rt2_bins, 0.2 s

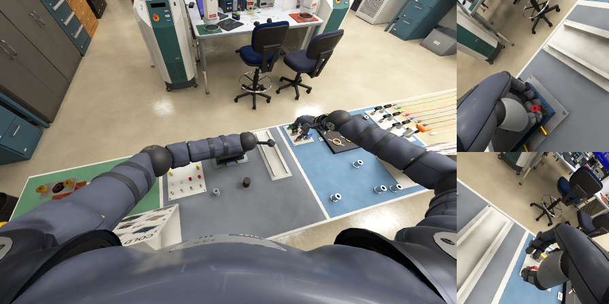R 576 -337 152, 0 0 -100, 97 24 0, 25, tips 15 27 125, 24 67 126, 6 66 125, -10 40 66, -22 39 60. L 526 -77 74, -10 5 -99, -99 1 10, 6, tips 15 -37 125, 23 -57 125, 6 -58 125, -10 -43 56, -22 -41 51. Base. Head 0 59. Camera 118 -1 735, 52 0 -85, -1 -100 0

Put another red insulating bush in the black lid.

0 128 128 128 128 128 128 188 128 128 128 128 128 128 128 128 128 128 128 128 128 128 128 128 128 127 128 120 128 255 128 128 128 128 128 128 128 128 128 128 128 128 128 128 128 128 128 128 128 128
